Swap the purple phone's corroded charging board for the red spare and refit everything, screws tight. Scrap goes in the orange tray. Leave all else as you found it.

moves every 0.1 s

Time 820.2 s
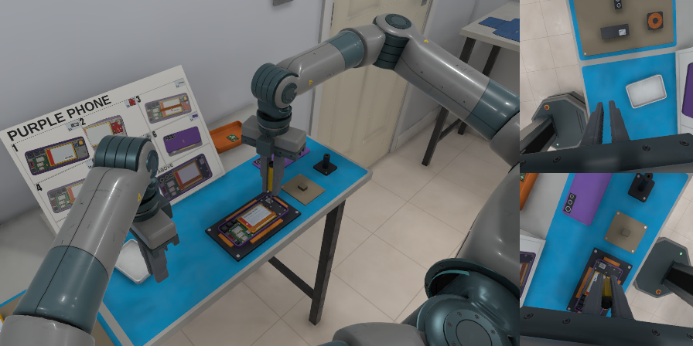C541 R505657413500600500592500461014e573589465 L452654354500600500431500573013e450602271

R501499500501430500500
R501500500500430500500
R501500500500430500500e498510501
R501500500500430500500
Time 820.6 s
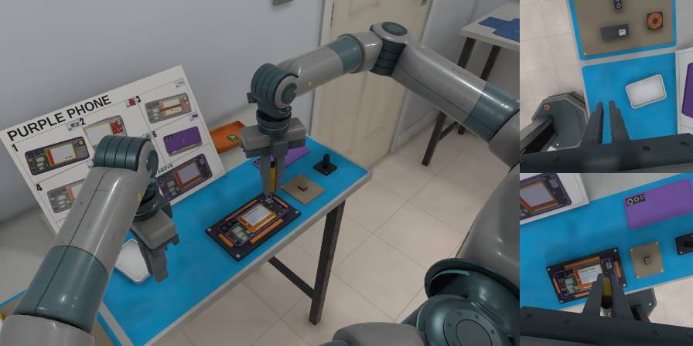C541 R505657413500600500590500543014e572593466 L452654354500600500431500573013e450602271

R501499500500430500500
R501499499500430500500
R501499499501430500500
R501501499501435500500
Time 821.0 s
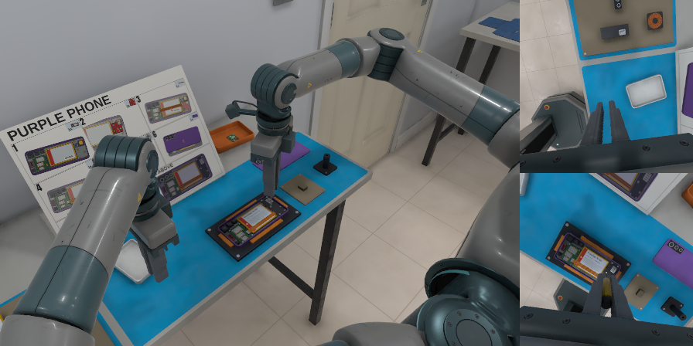C541 R505657413500600500528500596014e571597466 L452654354500600500431500573013e450602271

R501504499500456500500
R501507500500483500500e500500500
R502506501500519500500e502486499
R502506501500547501500e504480499
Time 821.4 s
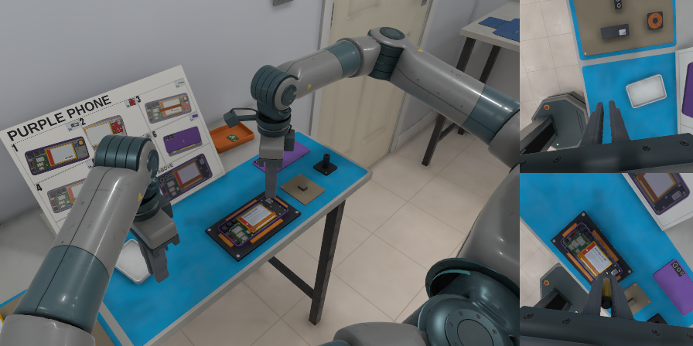C541 R505657412500600500515500599014e571596465 L452654354500600500431500573013e450602271

R502506501500564500500
R502506501500570500500
R502506501500572499500
R502506501500572500500
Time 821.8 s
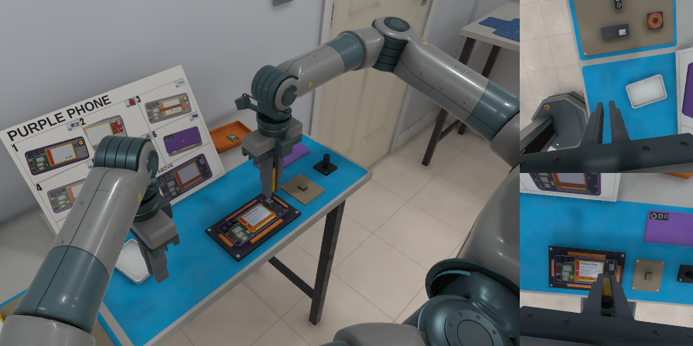C541 R505657413499600500583500556014e572590465 L452654354500600500431500573013e450602271

R503506501499572500500e501491498
R503506501499571500500e502491499
R503506500499571500500e502488498
R503506500500572499500
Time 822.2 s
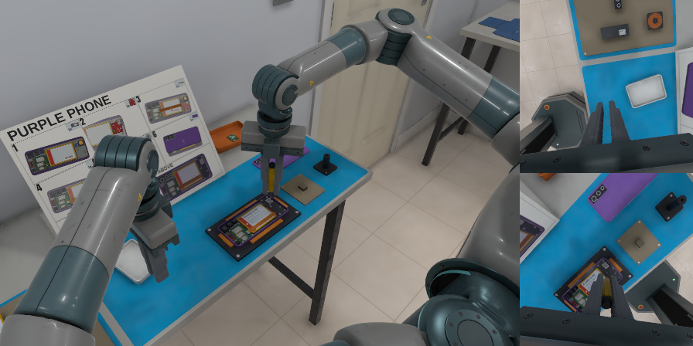C541 R505657413499600500597501475014e573586464 L452654354500600500431500573013e450602271

R503506499500572499500
R503506499500572499500
R503506499499571500500
R502506499499571500500e501487495
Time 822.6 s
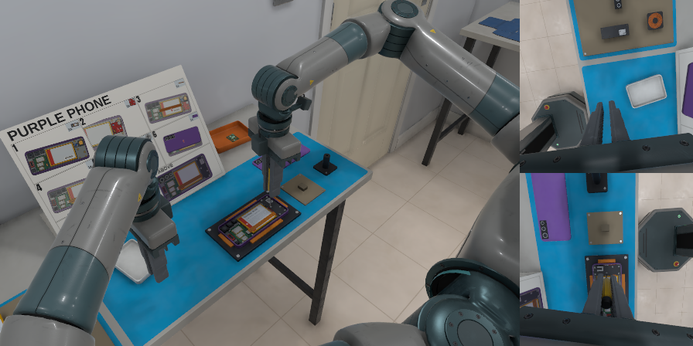C541 R505657413499600501545501411014e574580463 L452654354500600500431500573013e450602271

R502506499499572500500
R502506498499572500500
R502506498500572500500
R501506498500573500500
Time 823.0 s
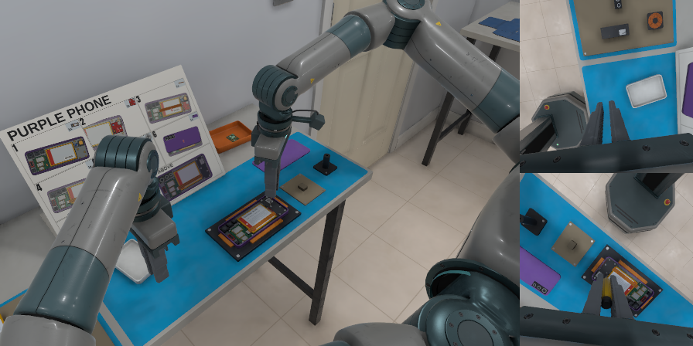C541 R505657413500600501462500408014e574574460 L452654354500600500431500573013e450602271

R501506499499574500500e498484490
R501506499499575500500e499481489
R501506499499575501500e499480487
R501506499500575500500e498480485
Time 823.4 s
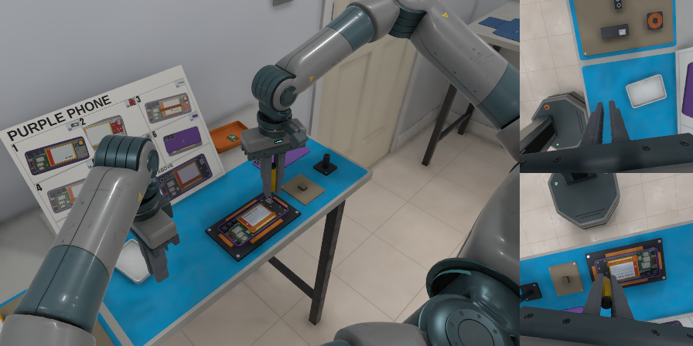C541 R505657413500600500404500472014e575566456 L452654354500600500431500573013e450602271

R500506499500575500500e498480484
R500506499500575500500e497479482
R500506500500566501500e498482484
R501506500500543501500e498489489
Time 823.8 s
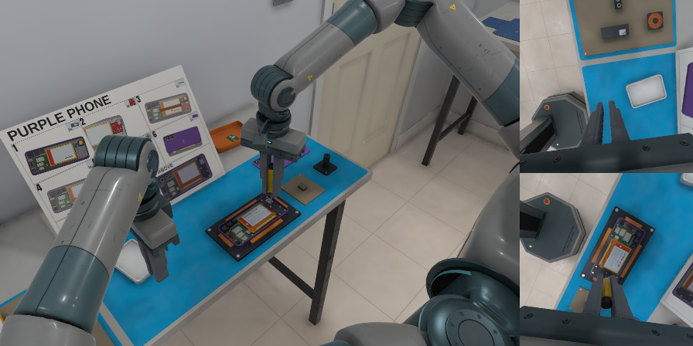C541 R505657412500600501415500552014e574558450 L452654354500600500431500573013e450602271

R501505500500521501500
hold
hold
hold
R501501500499500500500
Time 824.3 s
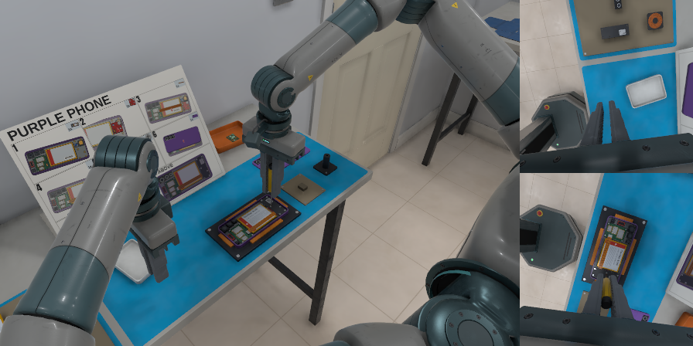C541 R505657412500600501420500560014e574556449 L452654354500600500431500573013e450602271

R501497500499495500500
R501496500500474500500
R502496500500451501500
R503497500500434500500
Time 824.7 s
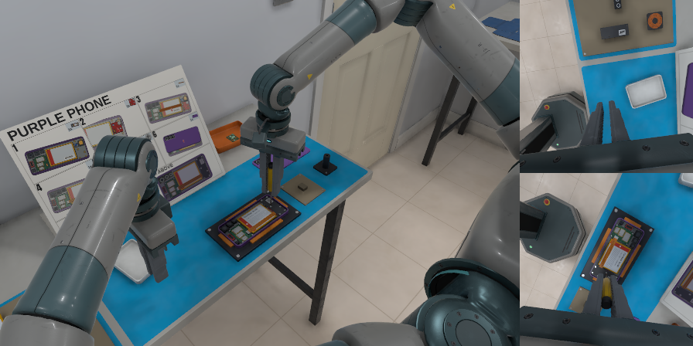C541 R505657412500600500407500537014e575559451 L451654354500600500431500573013e450602271

R503499500500429500500
R502499500500427500500
R501500500500427500500
R501499500500426500500e497524512
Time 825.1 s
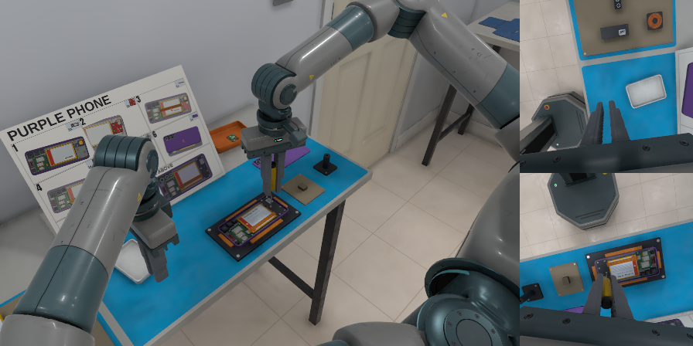C541 R505656412500600500412500453014e575568457 L452654354500600500431500573013e450602271

R502500501500427500500
R502499501500428500500
R502500500500429500500
R501499500500429501500e498521508
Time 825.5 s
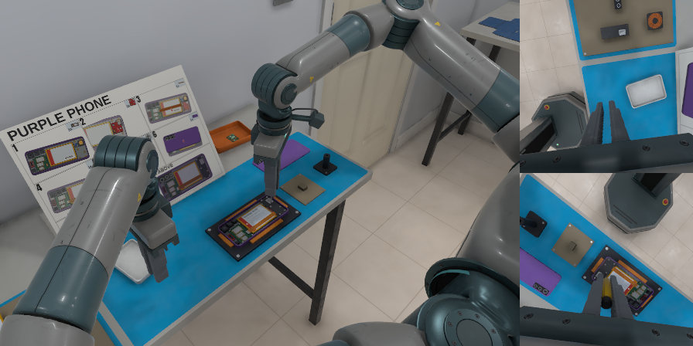C541 R505656413500600500480500402014e574575461 L452654354500600500431500573013e450602271

R501500500500430500500
R501499501500430500500
R501500501500430500500e497516504
R501499501500430500500
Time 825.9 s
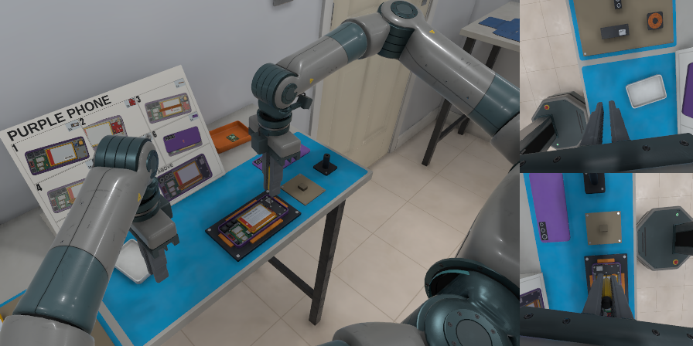C541 R505657413500600500561500421014e574582463 L452654354500600500431500573013e450602271

R501499500500430500500
R501499500500430500500
R501500500500430500500
R501500500500430500500
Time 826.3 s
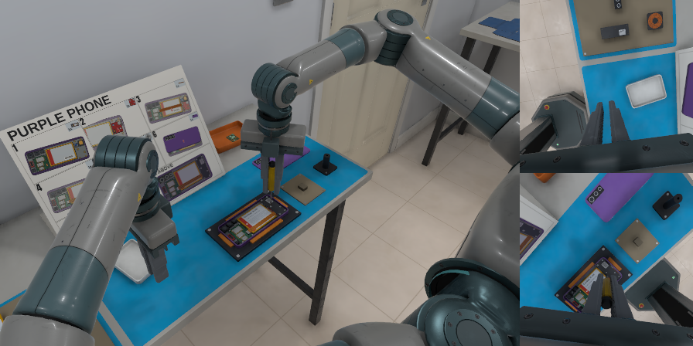C541 R505657413500600500600500493014e573587465 L452654354500600500431500573013e450602271

R501500500500430500500e496514501
R501499500501430500500
R501499499501430500500
R501499499501430500500
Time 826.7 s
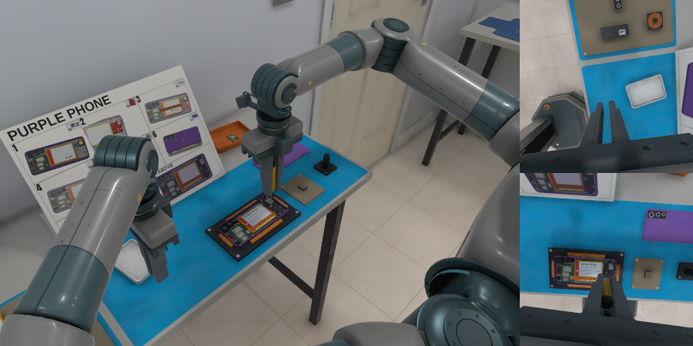C541 R505657413500600500571500570014e572591465 L452654354500600500431500573013e450602271

R501499499500430500500
R501501500500437500500e497511500
R501506500500458500500
R502509500
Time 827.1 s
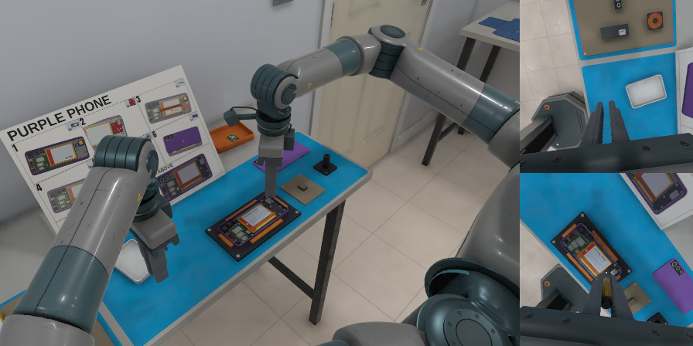C541 R505657413500600500504500600014e571595466 L452654354500600500431500573013e450602271

R502508499500494500500
hold
hold
R502507500499523500500
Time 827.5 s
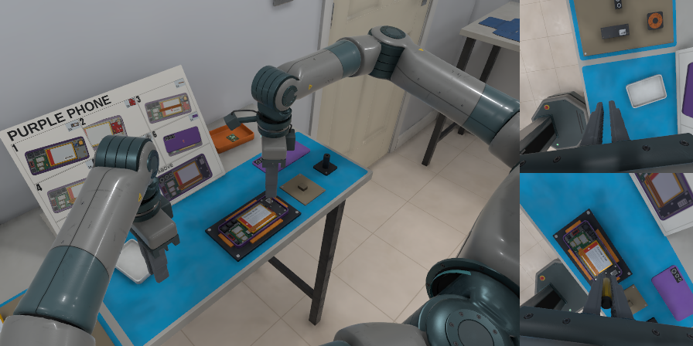C541 R505657413499600501499499600014e571595465 L452654354500600500431500573013e450602271

R502507500499547500500
R502507500499564500500e501496500
R502507500499568500500e501493499
R502507500499569500500
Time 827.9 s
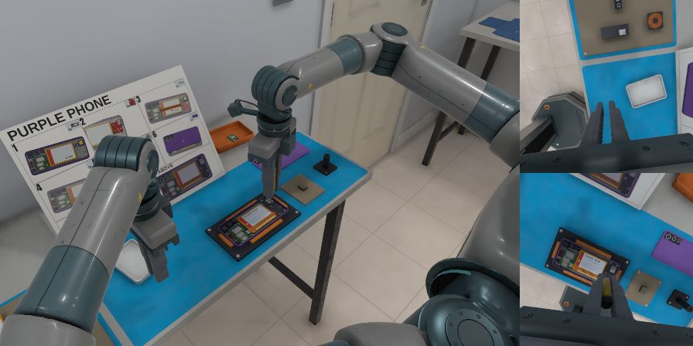C541 R505657413499600500558500582014e572593465 L452654354500600500431500573013e450602271

R502507500499567500500
R501499500500491500500
hold
hold
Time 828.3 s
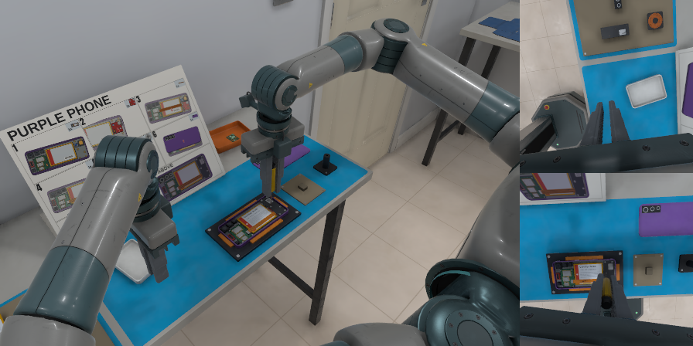C541 R505657413500600500579500562014e572592465 L452654354500600500431500573013e450602271

hold
hold
R502503500
R501507500500504500500
